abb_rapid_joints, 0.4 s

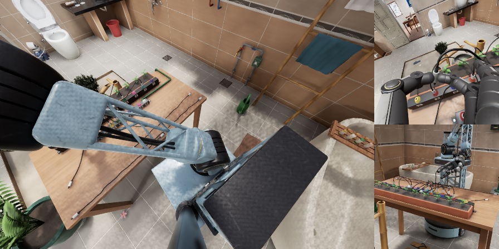R joints -65 36 -22 113 -119 35 -91, 720 466 250, 91 8 -41, -7 -94 -34, 4, tips 0 -17 158, 30 94 176, 0 11 160, -30 101 175. Torso joints 495. Base. Camera -8 163 829, 39 -30 -87, -61 -79 0
MoveAbsJ [-65.1,35.9,-22.3,113.0,-119.5,35.0,-91.1], vmax, fine, tool0;
g_MoveTo 4.4;
Set_thumb [0.0,-16.9,157.6];
Set_index [30.3,94.2,176.2];
Set_middle [0.0,10.7,160.2];
Set_ring [-30.3,101.0,174.5];
Set_torso [495.4];
Set_base [0.0,0.0,0.0];

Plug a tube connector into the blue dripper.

MoveAbsJ [-59.1,49.7,-16.2,104.8,-110.1,48.9,-108.3], vmax, fine, tool0;
g_MoveTo 0.0;
Set_thumb [0.0,7.2,140.3];
Set_index [30.3,94.8,176.1];
Set_middle [0.0,-27.2,129.2];
Set_ring [-30.3,107.5,170.0];
